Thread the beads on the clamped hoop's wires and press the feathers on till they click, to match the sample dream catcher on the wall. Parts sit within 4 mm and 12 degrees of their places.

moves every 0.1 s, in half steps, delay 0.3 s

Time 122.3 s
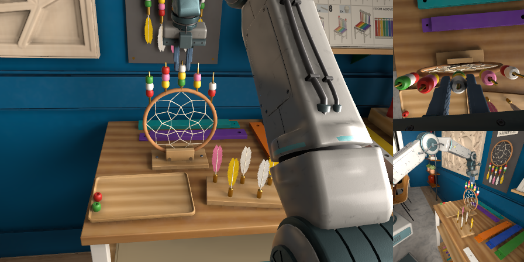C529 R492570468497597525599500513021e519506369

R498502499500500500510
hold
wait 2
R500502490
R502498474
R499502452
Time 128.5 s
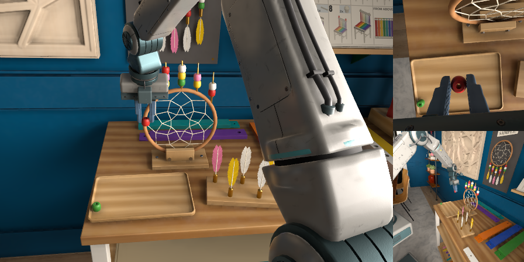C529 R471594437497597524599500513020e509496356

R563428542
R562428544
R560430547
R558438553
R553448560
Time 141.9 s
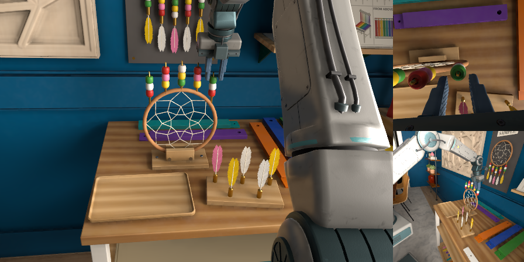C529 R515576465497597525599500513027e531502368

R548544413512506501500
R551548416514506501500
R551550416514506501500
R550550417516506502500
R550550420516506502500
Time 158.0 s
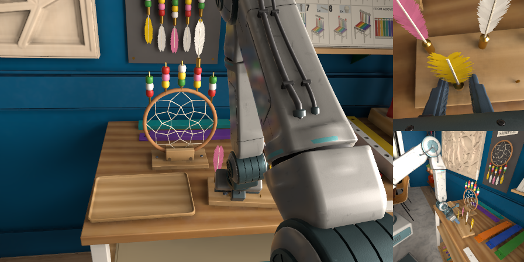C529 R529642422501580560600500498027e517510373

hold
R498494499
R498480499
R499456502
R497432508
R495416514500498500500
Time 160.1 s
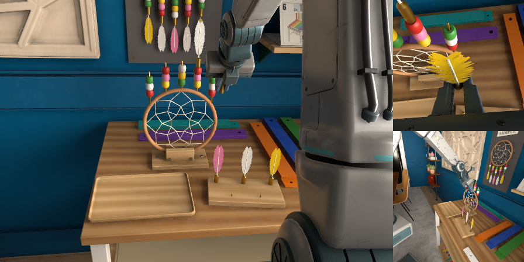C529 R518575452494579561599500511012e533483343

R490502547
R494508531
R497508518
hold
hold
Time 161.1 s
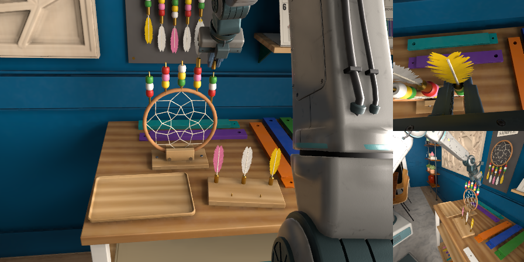C529 R514567471493579561599500512012e532490354

R500510500
R500510500
R500512500
R498512499
R498512499
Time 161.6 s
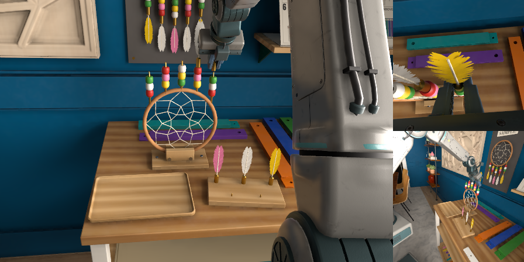C529 R514568471493579561599500512012e532491355

R498512499
R498512499
R498514496
R498516496
R498514496
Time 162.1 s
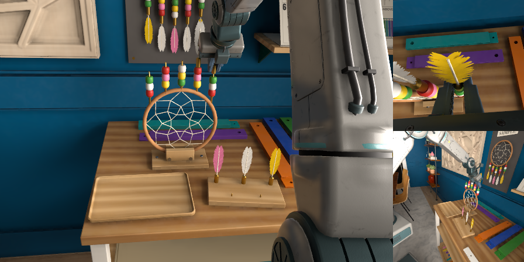C529 R514570471493578562599500512012e532491356

R498510496
R498510496
R498512496
R498514496
R498518496
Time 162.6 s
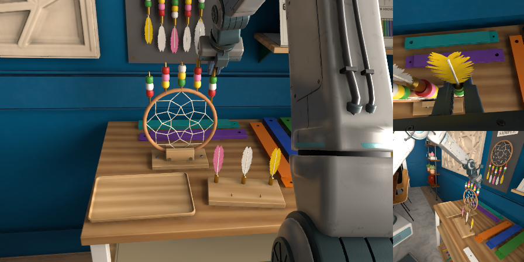C529 R514572471493578562599500512012e532492356

R498520496
R498502499498500499500
hold
hold
R498502496500500500500
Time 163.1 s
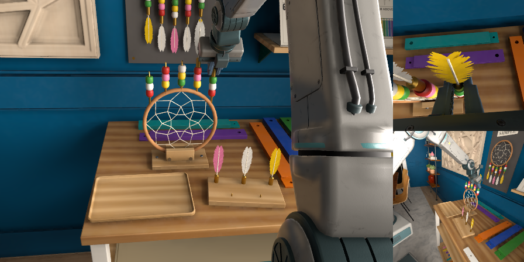C529 R514573471493578562599500512012e531492356

hold
hold
R498500496497500500500
R498498496
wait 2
R498500499
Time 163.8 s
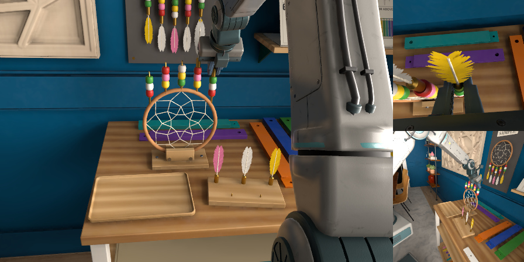C529 R514573471493579561599500512012e532492356

hold
hold
hold
R498500499500500500515
hold
hold
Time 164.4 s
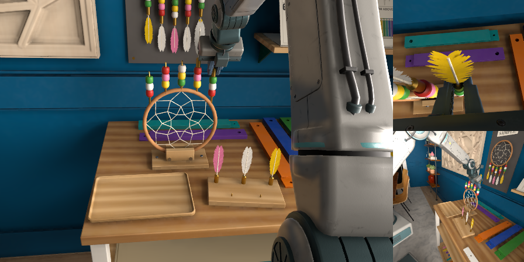C529 R514573471493579560599500512012e532492357

hold
R500502493
R502498477
R502496457
R506506435
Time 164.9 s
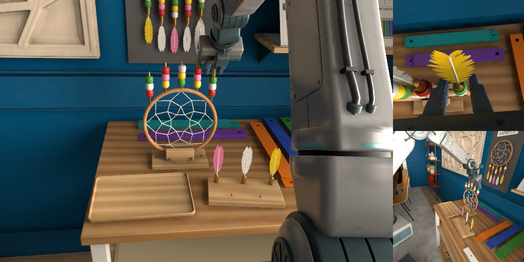C529 R514572471493579560599500512027e532492357

R506522422500502500500
R507544418500504500500
R504560418500508500500
R506572422498510499500
R504576428498512499500
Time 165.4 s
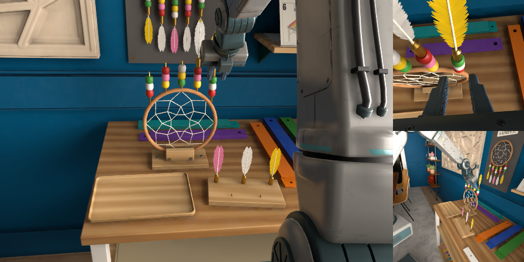C529 R516574458493579561599500512027e532485347

R505582434497512500500
R503586440498512499500
R506590449500512500500
R504594458500512500500
R505600466498512499500
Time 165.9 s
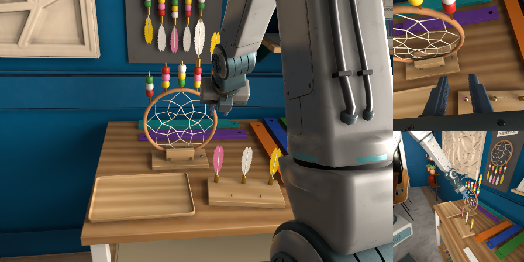C529 R517592438498579561600500503027e521484342

R504600475498510499500
R502596484500508500500
R500586490500506500500e458558546
R499572494e468550536
R498556496
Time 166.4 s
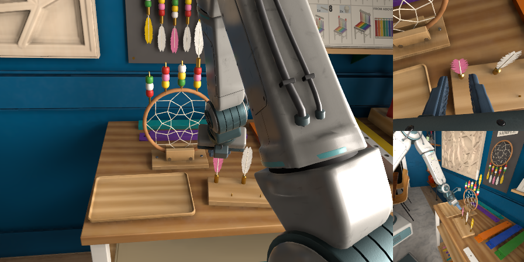C529 R518618427505580560600500492027e504495352

R501538498
R500522500
hold
R498504499
hold
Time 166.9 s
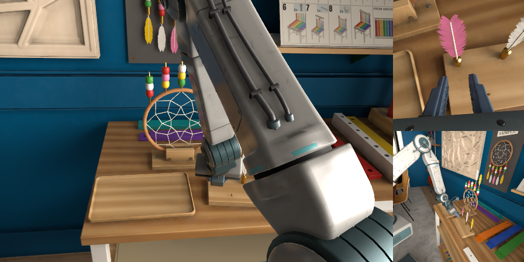C529 R519635426507580560599500489027e496508362

hold
R502510514
R504520528
R504526538
R503524542
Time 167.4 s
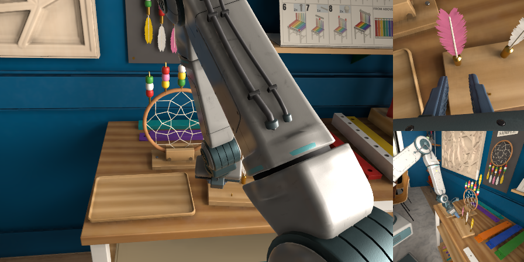C529 R518636426507580560599500489027e496509363

R502518534
R503512522
R500508510
hold
hold
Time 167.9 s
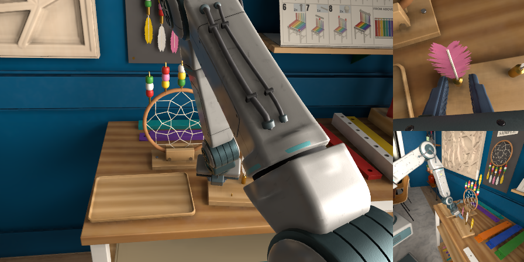C529 R520641436507580560599500489027e498515369

hold
R500502500500500500473
hold
hold
hold
R500492500
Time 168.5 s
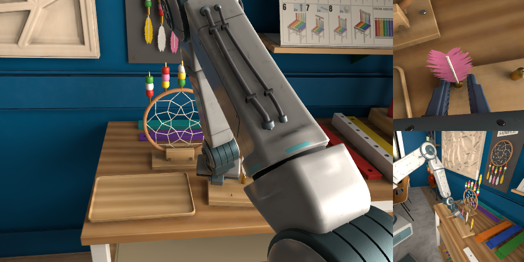C529 R520642436507580560599500489012e498516370

R500478500
R496456502
R490434507
R483416512
R477408518500496500500
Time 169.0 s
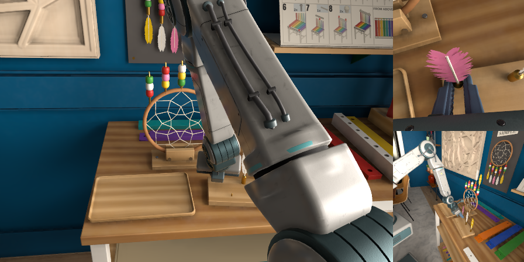C529 R520638436507580560599500489012e499514369

R470406523500494500500
R466406525500494500500
R465406526500494500500
R465406526500494500500
R465408526503494500500
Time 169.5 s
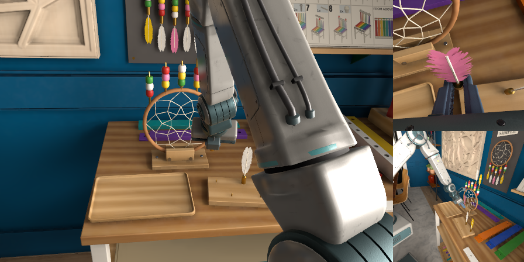C529 R514614441505580560600500492012e503498356

R465408526503494500500
R465406526500494500500
R465406526500494500500
R466408529500494500500
R463410532500494500500
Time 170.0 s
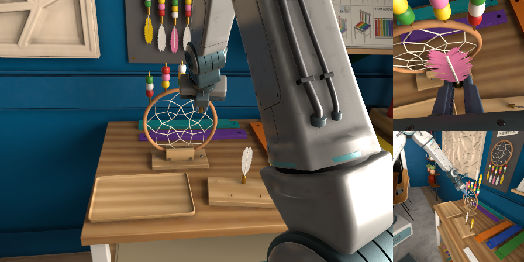C529 R505588448502579561600500498012e509488345

R466416539502496501500
R468426546
R472448551501498498500
R478476553
R485496546
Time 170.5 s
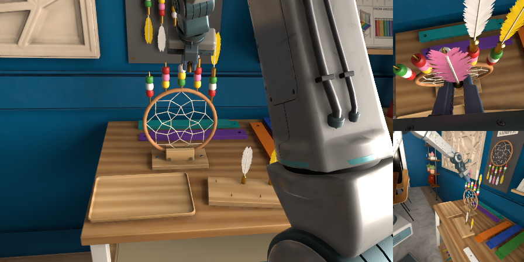C529 R496563456498579561600500502012e513485340

R492506534
R495508516
R498506506
hold
hold
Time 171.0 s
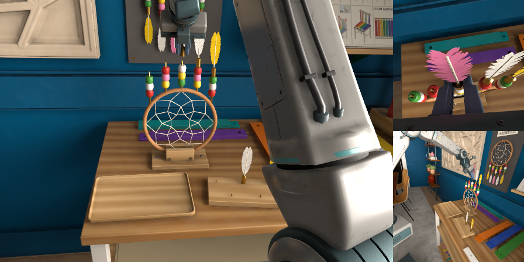C529 R491558468499579561600499503012e510490348

hold
R498504499
R500508500
R500512500
R500514500
R500512500
R500512500
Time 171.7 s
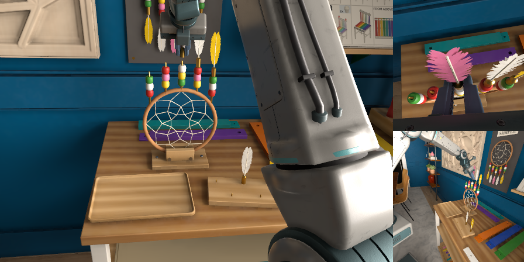C529 R491559468498579561600500503012e510491349

R498512499
R498512499
R498512499
R499512502
R500510500
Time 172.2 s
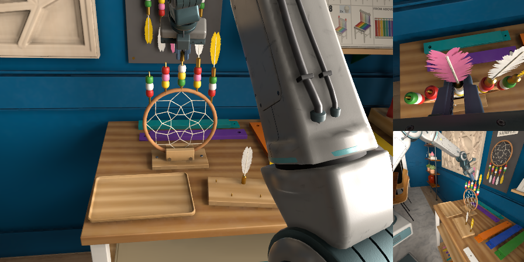C529 R491562468498579561600500503012e510491350

R498508499
R498508499
R498510499
R498510499
R500512500
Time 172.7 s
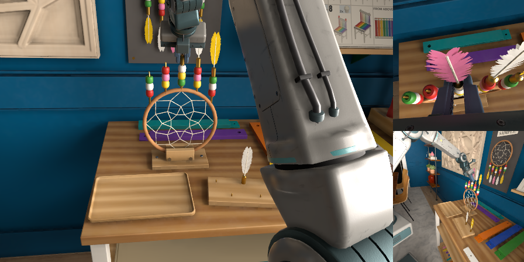C529 R491564468499579561600500503012e509492350

R498514499
R498516499
R498520499
R498522499
R499504502
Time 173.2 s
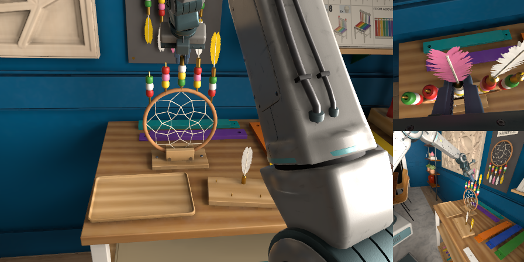C529 R491565468498578562600500503012e509492351

R499504502497500500500
hold
hold
hold
hold
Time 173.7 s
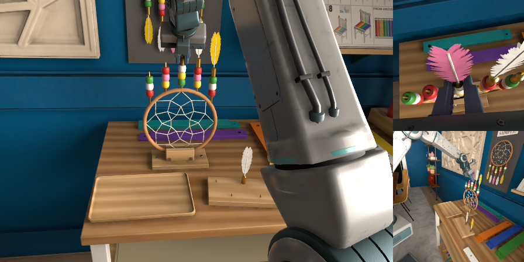C529 R491565468498579561600500503012e509492351

R498502499
R498500499
R498498499
hold
hold
R498498499500500500515
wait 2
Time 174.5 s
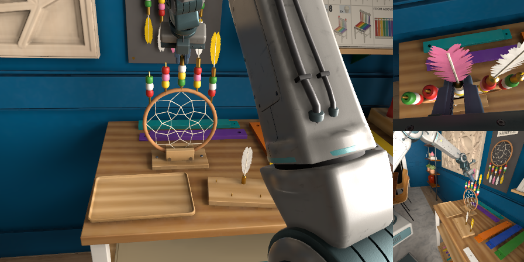C529 R491565468498579561600500503012e509492351

R500504500
R502504491
R501500476
R506502452
R519514432
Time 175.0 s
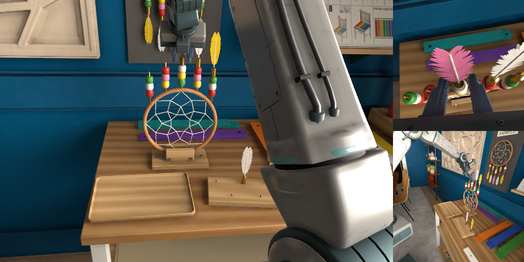C529 R491564468498579561600500503027e509492350

R538534426
R554554435
R564568445498502499500
R568574453
R566576455499502502500
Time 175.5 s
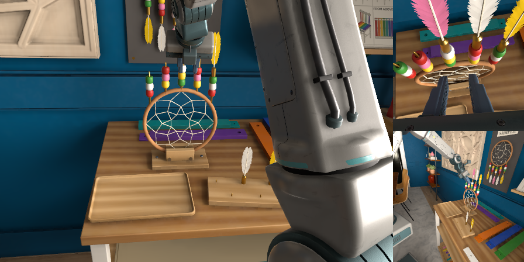C529 R497568453498579562600500503027e512485341

R568578456499504502500
R568576456
R565576456498502499500
R565576456
R564580458498502499500
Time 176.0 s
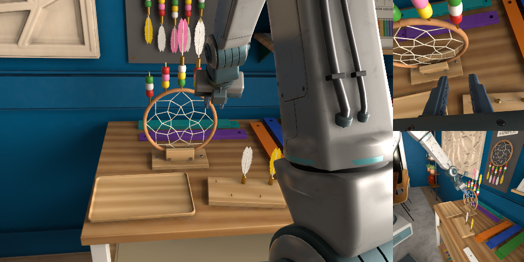C529 R516588441499579561600500500027e518483340

R559584462
R550590467499502502500
R540596473499502502500
R530598480
R518588486498502499500
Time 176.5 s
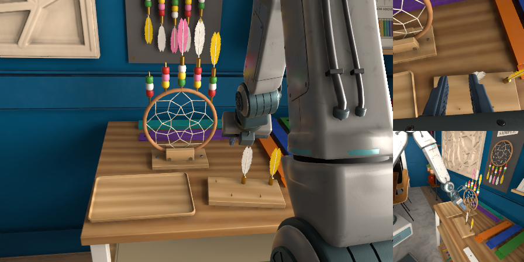C529 R533609430501580561600500499027e526487349

R509574492
R502556497
R500538500
R500522500
R498510499
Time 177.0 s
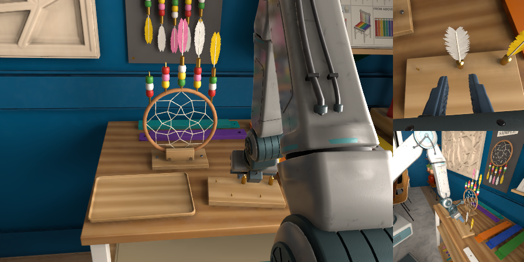C529 R539632426502580560600500498027e528501366

hold
hold
R500510513
R502520527
R504526538
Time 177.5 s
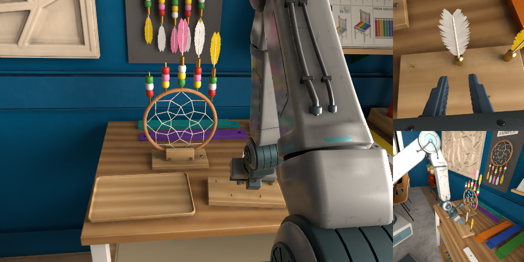C529 R539636426502580560600500498027e527505370

R504524541
R502518534
R500514523
hold
hold
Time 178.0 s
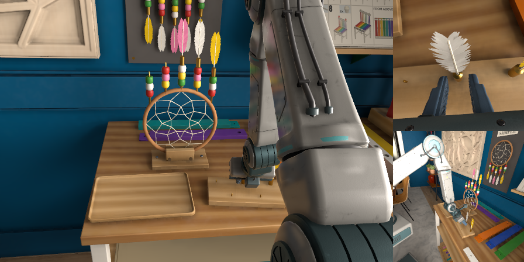C529 R540641434502580560600500498027e528510374

hold
R499502502502500501473
hold
R500502500500500500500
hold
R498494499
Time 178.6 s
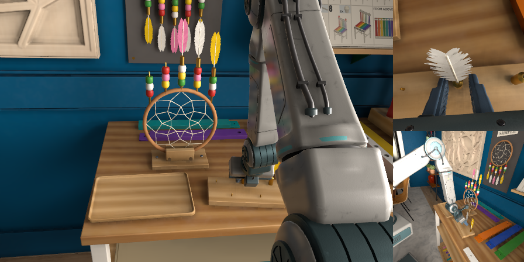C529 R540642436501580560600500498016e529512376

R497478500
R492454504
R481434506
R467420510500498500500
R454416515
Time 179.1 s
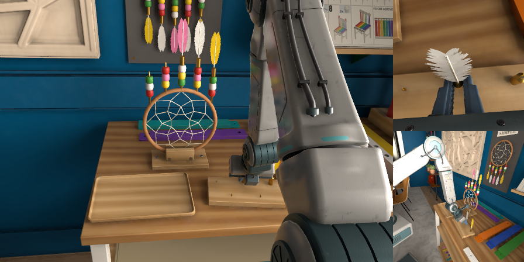C529 R540640436501580560600500498012e529511375

R443416520500496500500
R437418520500494500500
R436418522501494498500
R436420522501496498500
R436420522500496500500
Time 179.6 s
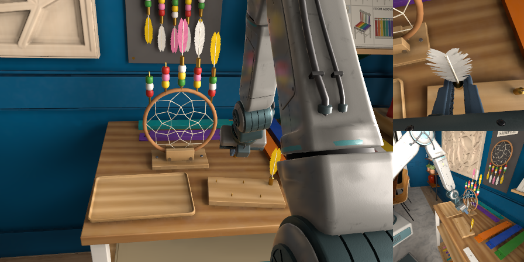C529 R530618439500580560600500499012e525496361

R436420522500494500500
R436420522500494500500
R434420521500494500500
R434420521500494500500
R436420522500494500500
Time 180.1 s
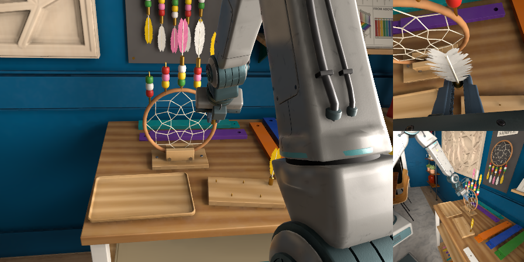C529 R513595445497580560600500504012e519488348

R436422525
R434424528500496500500
R435430534
R439438542502496501500
R448458549
